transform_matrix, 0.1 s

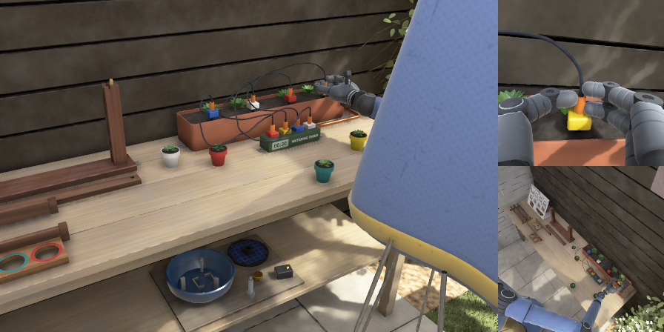R 839 -831 150, 92 -39 1, -39 -92 2, 6, tips 0 -16 158, 15 10 159, -15 14 159. Base. Camera -83 630 687, 59 -66 -47, -74 -67 2
matrix: 0.002 -0.389 0.921 0.839 0.020 -0.921 -0.389 -0.831 1.000 0.020 0.006 0.150; gripper: 0.006; thumb: 0.000 -0.016 0.158; index: 0.015 0.010 0.159; middle: -0.015 0.014 0.159
base: 0.000 0.000 0.000

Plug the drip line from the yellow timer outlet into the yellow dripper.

matrix: -0.001 -0.387 0.922 0.838 0.022 -0.922 -0.387 -0.831 1.000 0.020 0.010 0.147; gripper: 0.022; thumb: 0.000 -0.024 0.159; index: 0.015 0.023 0.160; middle: -0.015 0.022 0.160
